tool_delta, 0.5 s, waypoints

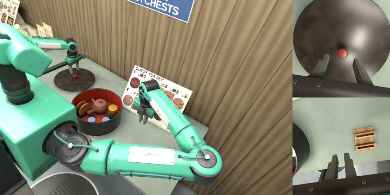R 87 701 622, -1 100 0, 82 1 -58, 15. L -421 840 1180, 0 100 0, -42 0 -91, 55. Base. Camera 929, 10 66 75, 99 -15 0

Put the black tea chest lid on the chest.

L499503556501500500500 B500500500
